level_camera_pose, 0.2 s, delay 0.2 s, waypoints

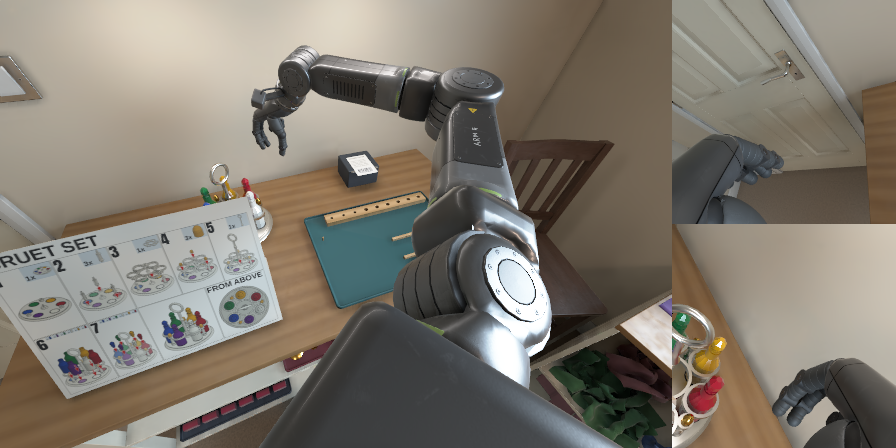R -158 360 606, 0 100 0, -81 0 58, 45, tips 15 16 125, 24 77 126, 6 77 125, -10 40 66, -21 39 59. L -578 145 78, 0 100 0, 81 0 -59, 96, tips 15 12 123, 21 -106 124, 4 -106 125, -13 -107 122, -28 -104 102. Base. Head -54 46. Camera 603, 2 73 68, 100 -2 0
R461590402500600500419500558045t500500500i500500500m500500500r500500500l500500500 L355536270500600500581500441096t500500500i500500500m500500500r500500500l500500500 B500500500 E500500

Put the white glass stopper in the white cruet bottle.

done
